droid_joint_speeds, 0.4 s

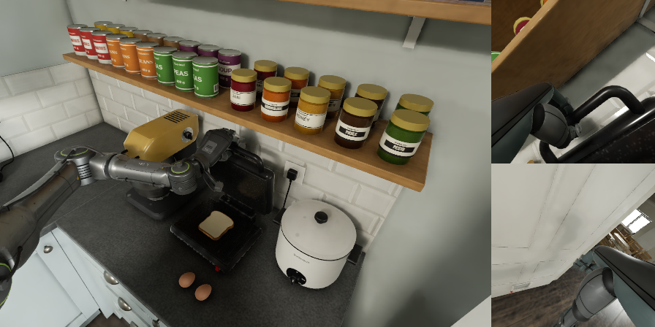R joints 69 58 84 54 -115 13, 688 -496 526, 0 0 -100, 100 0 0, 114, tips 18 -13 147, 25 124 148, 5 125 149, -15 125 145, -33 123 122. L joints -1 79 118 -13 -74 83, 584 738 362, 53 65 -55, -41 -37 -83, 1, tips 19 -46 146, 25 -64 148, 5 -67 147, -15 -71 145, -34 -74 131. Torso joints 843. Camera 453 -6 865, 18 78 -60, 98 -19 5

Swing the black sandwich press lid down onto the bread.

[0.00, 0.00, 0.00, 0.00, 0.00, 0.00, 0.00, 0.000, 0.000, 0.000, 0.000, 0.000, 0.000, 0.000, 0.000, 0.000, 0.000, 0.000, 0.000, 0.000, 0.000, 0.000, -0.50, -0.09, 0.54, -0.56, -0.24, 0.31, 0.94, -0.001, 0.009, 0.001, 0.000, -0.010, 0.000, 0.000, -0.009, 0.001, 0.000, -0.009, -0.001, 0.000, -0.008, 0.000, 0.000]
